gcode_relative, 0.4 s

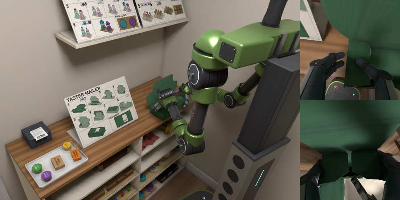R 599 -105 883, -17 68 -72, -97 -24 0, 126, tips 0 -73 145, 12 68 145, -12 75 145. L 540 105 938, 51 13 -85, 27 -96 1, 27, tips 0 23 145, 12 -21 147, -12 -21 147. Base. Camera -476 842 1845, 69 -46 -56, -51 -86 6

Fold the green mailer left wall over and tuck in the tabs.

T1 G91 G1 X0.0 Y0.0 Z0.0 A0.0 B0.0 C0.0 S113.0
T2 G91 G1 X21.8 Y3.6 Z-24.6 A2.7 B-9.9 C-0.4 S29.9
T2 M100 (thumb) 0.0 0.1 0.6
